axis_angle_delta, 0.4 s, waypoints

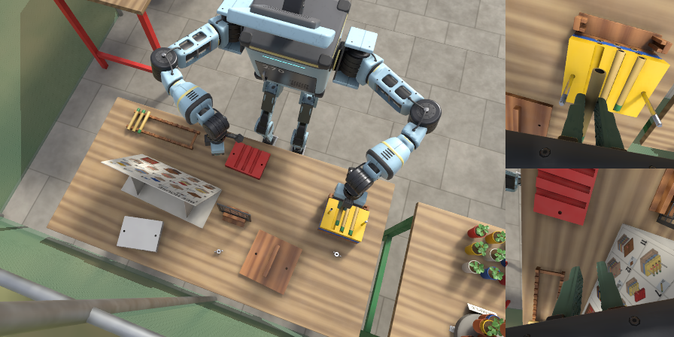R 501 -147 238, 4 -9 -99, 89 45 0, 20. L 536 388 178, 21 -2 -98, 0 100 -2, 14. Base. Camera 946 215 1540, -30 -15 -94, -35 94 -3

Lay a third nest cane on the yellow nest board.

right position: 0.0 -0.1 0.0
left position: -0.2 0.1 -3.2; rotation: 0.94 0.11 -0.31 0.6; gripper: 0.0
base: 0.0 0.0 0.0
